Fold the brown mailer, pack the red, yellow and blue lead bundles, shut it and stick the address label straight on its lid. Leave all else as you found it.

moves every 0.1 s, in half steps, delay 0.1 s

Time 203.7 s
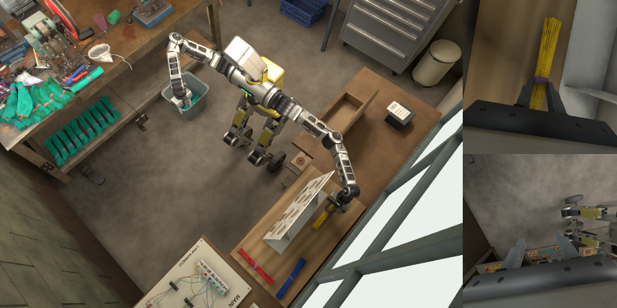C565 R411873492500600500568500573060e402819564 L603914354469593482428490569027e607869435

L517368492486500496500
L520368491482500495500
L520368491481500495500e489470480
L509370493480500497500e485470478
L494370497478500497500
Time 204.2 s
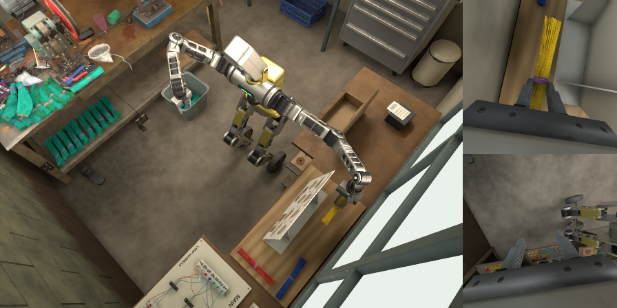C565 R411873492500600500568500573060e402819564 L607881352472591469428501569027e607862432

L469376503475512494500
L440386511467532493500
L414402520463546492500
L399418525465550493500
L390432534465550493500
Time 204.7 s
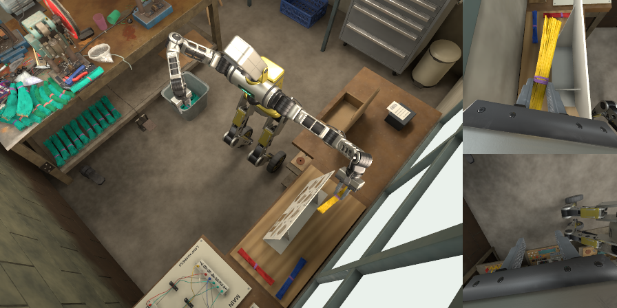C565 R411873492500600500568500573060e402819564 L596850354468582452443524579027e605857430

L384446545465550493500
L390464556472554488500
L401482566485562482500
L410498576491570476500
L415510584493572477500
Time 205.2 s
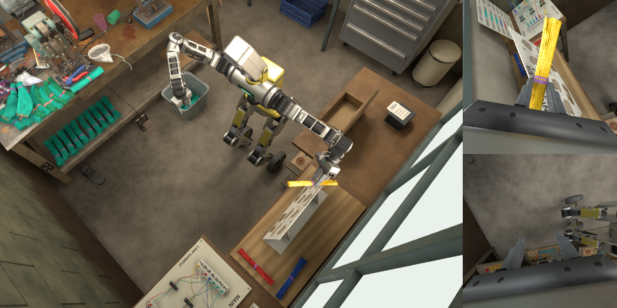C565 R411873492500600500568500573060e402819564 L568837367453573451489550586027e606858431

L418518591491572480500
L419522593490574486500e498508500
L424530588492572489500e498512500
L428542576494566489500
L439560560507550477500
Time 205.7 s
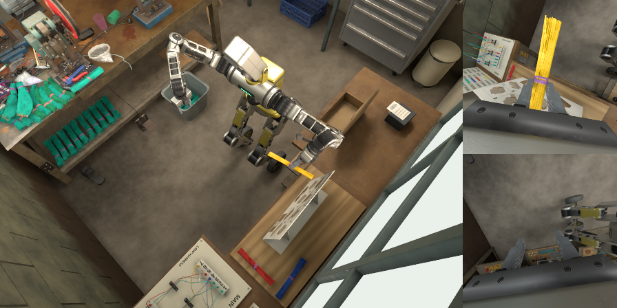C565 R411873492500600500568500573060e402819564 L546842390443579479551554567027e606859430

L453582544527526457500
L463596531537508441500
L468604522538500435500
L480582513528498450500
L491538505514498476500
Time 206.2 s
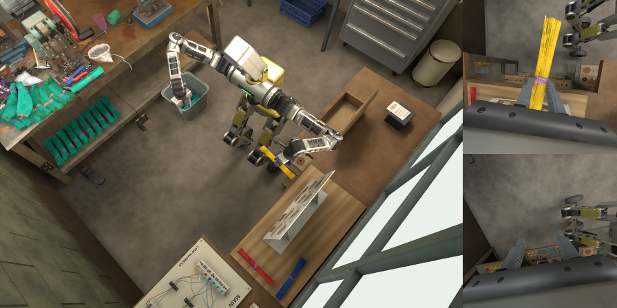C565 R411873493500600500568500573060e402819564 L534864401477597511579512560027e600850424

L500506502
hold
hold
B501500500
B505500500
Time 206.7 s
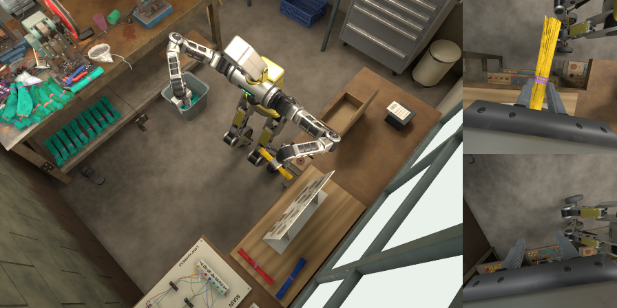C565 R411873492500600500568500573060e402819564 L533869402487598516579500561027e597848422

B511500500
L498500498 B519500500
B525500499
B531500499
B536500499
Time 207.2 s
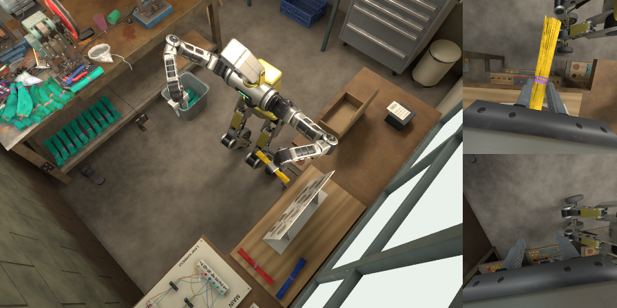C565 R406873487500600500568500573060e397819559 L528869397487598516579500561027e592848417

B542500499
B547500499
B552500499
B556500498
B560500498
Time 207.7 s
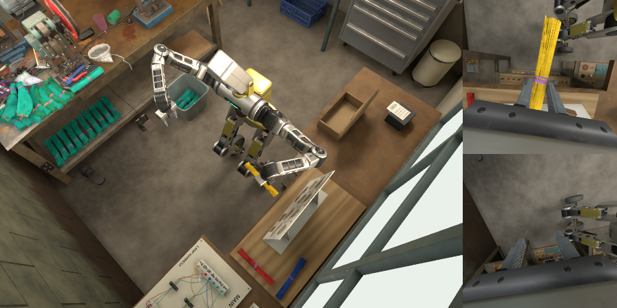C565 R391873471500600500568500573060e382819542 L512869380487598516580500561027e576848400

B564500498
B567500498
B569500498
B571500498
B574499498
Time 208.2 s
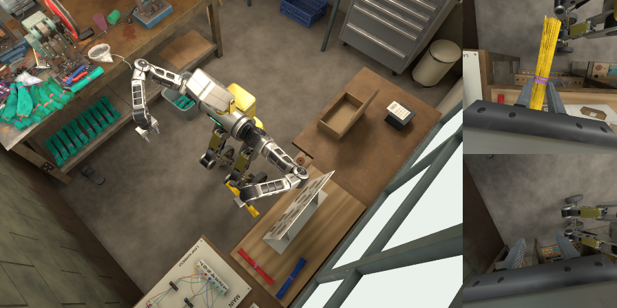C565 R367873446500600500569500573060e359819518 L487869354488598516580500560027e552848374

B575499498
B575500498
B575500498
B574500498
B573500498
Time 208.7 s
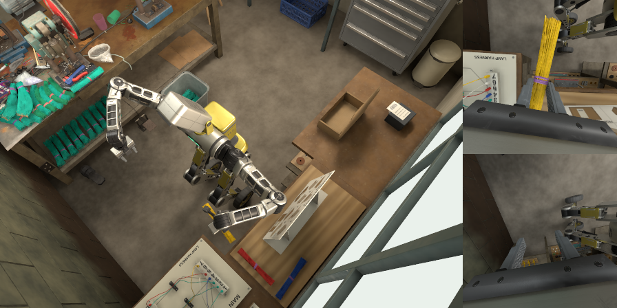C565 R339873418500600500569500572060e332819490 L459869325488598517580500559027e524848344

B572500498
B570500498
B567500498
B564500498
B560500499
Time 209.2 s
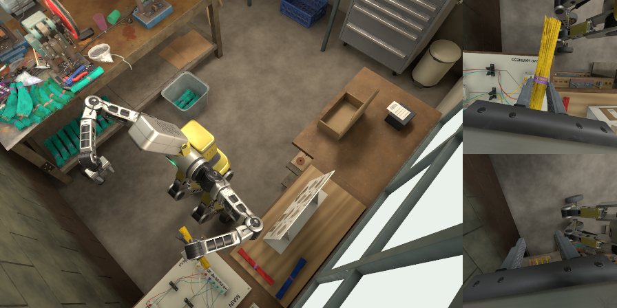C565 R313873392500600500570500571060e306819463 L432869298488598517581500559027e497848316

B556500499
B552500499
B547500498
B542500498
B537500499
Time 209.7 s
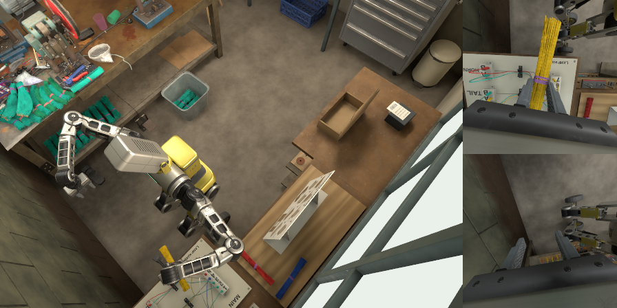C565 R292873371500600500570500571060e286819443 L411869277488598517581500558027e476848295

B531500500
B525500500
B518500499
B512500499
B506500500
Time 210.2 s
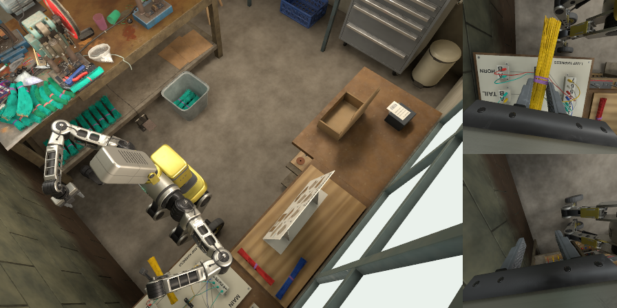C565 R281873360500600500570500571060e275819432 L399869265488598517581500558027e465848284

hold
hold
hold
hold
L545502507492494515500
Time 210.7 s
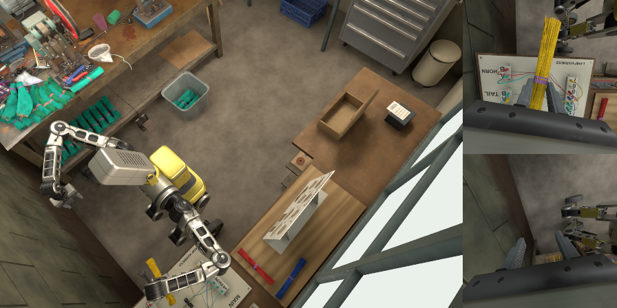C565 R281873359500600500570500571060e274819431 L399869265488598517581500558027e464848283

L593504514481488530500
L617506517479486535500
L613506517479486531500e567596609
L612508519482488524500e556566615
L618510520486492512500e549534617
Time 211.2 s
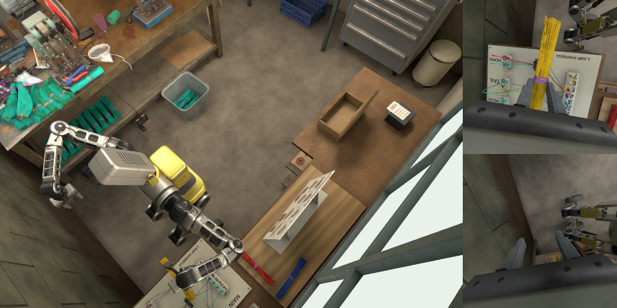C565 R280873359500600500570500571060e274819431 L420870267465593501572527563027e479868301

L622512522492494499500e542498609
L624514523498496488500e537472603
L626514525499498482500e530458599
L626518523499498482500e522446598
L623524518499498482500e514432597
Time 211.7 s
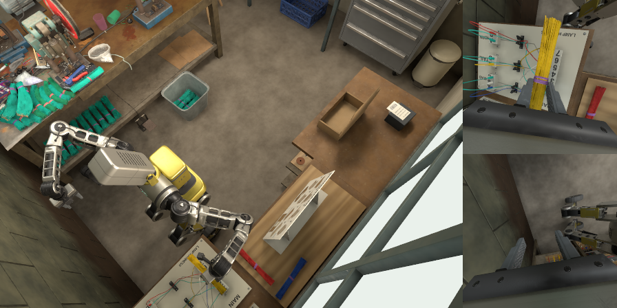C565 R280873359500600500571500571060e274819431 L452874273466594492570531565027e490868330

L619532514501498480500e506426584
L612548507510498485500e501446545
L604566497521500493500e500454500
L587582487528500500500e501450468
L574592481532500501500e499460439
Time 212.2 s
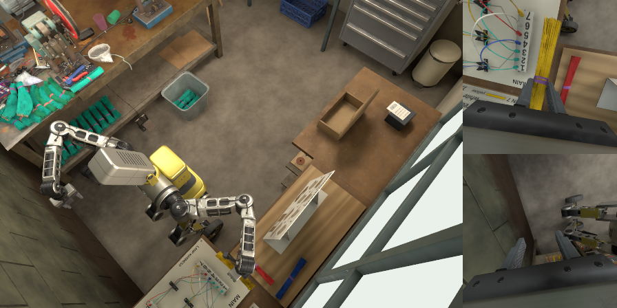C565 R280873359500600500571500571060e274819431 L483885276478598499572517567027e492853346

L566598475534500503500e495474410
L560592475532500503500e488492401
L537558483520500501500e490502432
hold
hold
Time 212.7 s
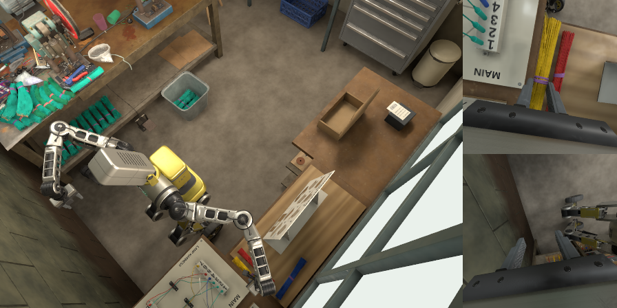C565 R281873359500600500570500571060e274819431 L499907271475594524572501570027e490847326

hold
hold
L500500500
L504506515
L513518538502498500500
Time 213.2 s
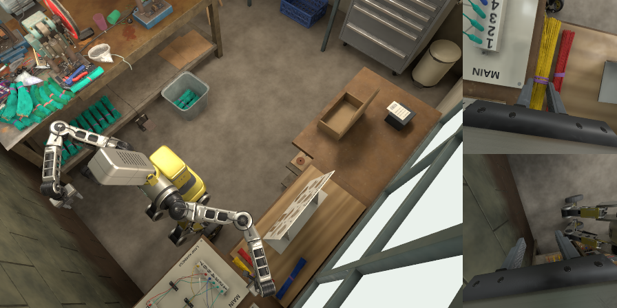C565 R280873359500600500570500571060e274819431 L499907271476594524572500570027e490848326

L518526557500496500500
L521528564500496500500
L517526551
L507522523
L499516504500500500525
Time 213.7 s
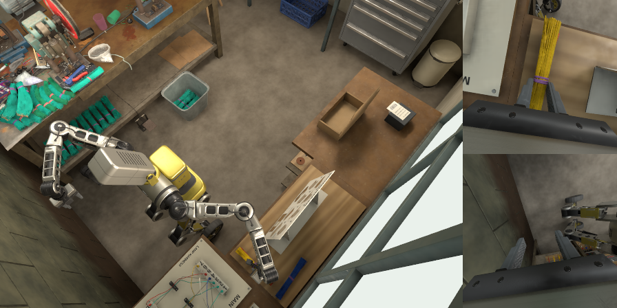C565 R280873359500600500570500571060e274819431 L503914285475594524570500571027e492848337

L500508500
Le500506502
hold
L500508500
L500522500
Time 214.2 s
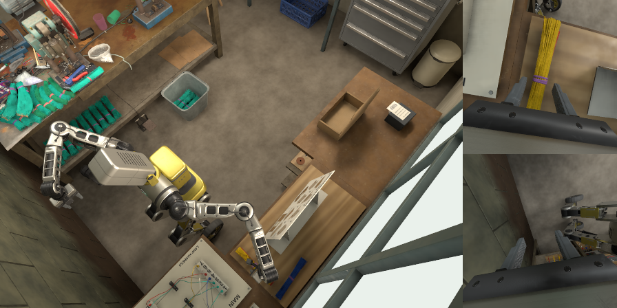C565 R280873359500600500570500571060e274819431 L503916285476594524570500571052e492849338

L500526500500500500492
L500516498
L498506500500500500460
L498502500500500500460
L500502500500500500490
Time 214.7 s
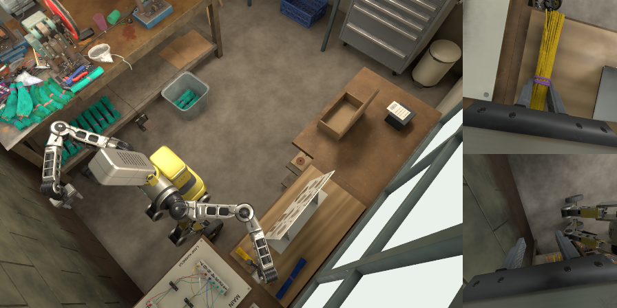C565 R280873359500600500570500571060e274819431 L503920285475594524570500571027e492851337

L500502500500500500490
L502492498500500500490
L507476493
L511456492498508498500
L517438492496522497500e499480496
L526444492493540495500
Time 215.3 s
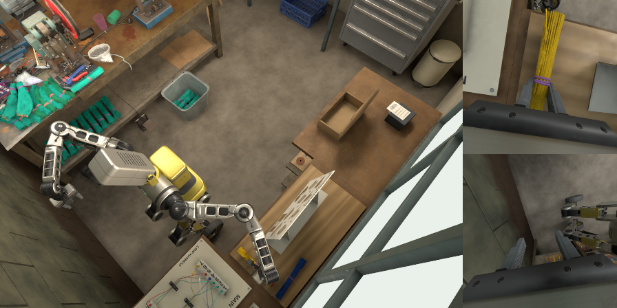C565 R280873359500600500570500571060e274819431 L505914283478594524573500568027e492849336

L536470489489558492500
L543492486489570492500
L544498486491572491500
L546498487496574489500e499496492
L546496487499574490500e499500492
